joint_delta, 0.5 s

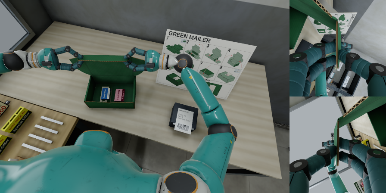R joints 49 47 -19 103 -69 52 -24, 511 -50 260, 19 96 -20, -40 -11 -91, 0, tips 0 -8 145, 12 7 146, -12 5 146. L joints 85 89 -86 111 17 32 -91, 495 149 262, 31 -93 -19, 41 -5 91, 0, tips 0 7 142, 12 -8 145, -12 -6 144. Torso joints 461. Base. Camera 99 -154 706, 47 3 -88, 8 -100 1

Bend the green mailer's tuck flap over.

R463459527497459526147500t500522488i500483491m500484492 L390480598492452490170500t500484492i500514492m500511495 B500500500
